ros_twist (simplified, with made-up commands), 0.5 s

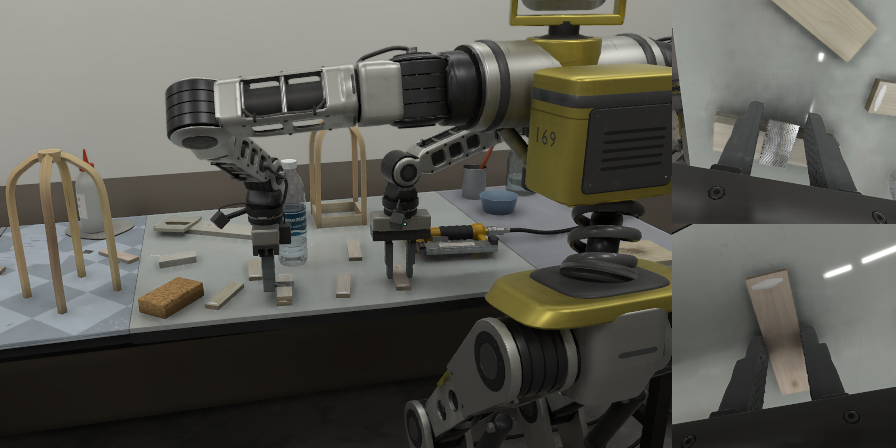R 323 129 18, 0 0 -100, 22 98 0, 28. L 342 385 27, 0 0 -100, 97 -23 0, 34. Base. Camera -802 590 539, 91 -27 -33, -29 -96 -2

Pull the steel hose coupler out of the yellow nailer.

right_twist: {linear: {x: 0.000, y: 0.000, z: 0.000}, angular: {x: 0.00, y: 0.00, z: 0.00}}
right_gripper: {position: 0.042}
left_twist: {linear: {x: 0.000, y: 0.000, z: 0.003}, angular: {x: 0.00, y: 0.00, z: 0.00}}
left_gripper: {position: 0.034}
cmd_vel: {linear: {x: 0.000, y: 0.000}, angular: {z: 0.000}}
